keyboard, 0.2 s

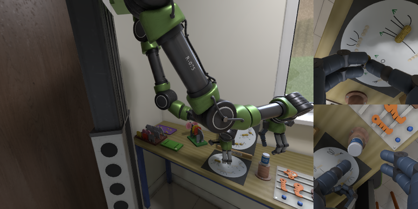R 487 418 577, 0 100 0, 12 0 -99, 43, tips 0 -31 146, 12 30 147, -12 30 147. L 324 541 659, 3 100 -1, 27 1 96, 0, tips 0 9 129, 12 -6 130, -12 -9 131. Base. Camera 1381, -3 27 96, 100 9 0

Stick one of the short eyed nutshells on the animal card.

L> d2 f18 s7 e1
